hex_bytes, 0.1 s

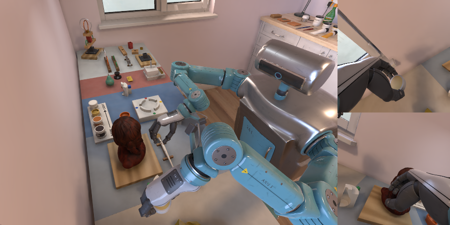R -20 598 510, -29 90 -33, -93 -35 -12, 24, tips 15 28 124, 24 66 125, 6 66 125. L -6 471 208, -5 99 9, 87 0 49, 40, tips 15 -17 124, 24 -73 126, 6 -73 125. Base. Camera 759, 2 66 75, 100 -2 0

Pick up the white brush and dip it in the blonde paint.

72075E85682A778778C1E800800800800800800800800800800800800800800800BBE800800800800800800800800800800800800
